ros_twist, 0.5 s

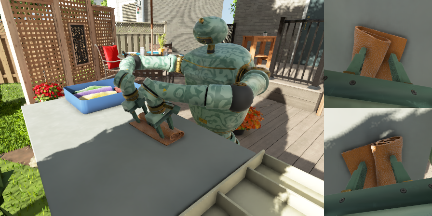R 535 -82 836, -39 0 -92, -91 -15 39, 50. L 531 99 837, -36 0 -93, 93 7 -36, 48. Base. Camera 975 620 1232, -58 -72 -39, -78 62 1

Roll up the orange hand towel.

right_twist: {linear: {x: 0.011, y: 0.000, z: 0.042}, angular: {x: 0.02, y: -0.50, z: 0.00}}
right_gripper: {position: 0.050}
left_twist: {linear: {x: 0.009, y: 0.000, z: 0.041}, angular: {x: 0.00, y: -0.49, z: 0.00}}
left_gripper: {position: 0.048}
cmd_vel: {linear: {x: 0.000, y: 0.000}, angular: {z: 0.000}}
